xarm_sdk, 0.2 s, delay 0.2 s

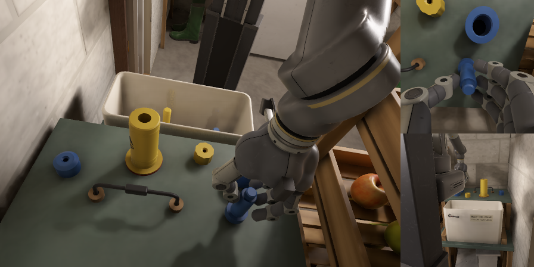R 735 223 987, -1 1 -100, -29 96 1, 25, tips 0 -24 175, 30 19 177, 0 25 178, -30 19 177. Camera 980 145 1392, -64 -9 -76, -34 92 17
arm.set_servo_cartesian([735.4, 223.5, 987.3, 179.2, -0.1, -162.9])
arm.set_gripper_position(142)
arm.move_thumb(0.0, -24.2, 174.7)
arm.move_index(30.3, 18.7, 176.6)
arm.move_middle(0.0, 24.6, 178.0)
arm.move_ring(-30.3, 18.7, 176.6)

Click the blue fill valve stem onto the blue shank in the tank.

arm.set_servo_cartesian([706.7, 211.1, 1050.7, 179.3, 0.0, -162.9])
arm.set_gripper_position(58)
arm.move_thumb(0.0, -18.2, 173.0)
arm.move_index(30.3, 17.7, 176.3)
arm.move_middle(0.0, 15.7, 176.1)
arm.move_ring(-30.3, 17.7, 176.3)
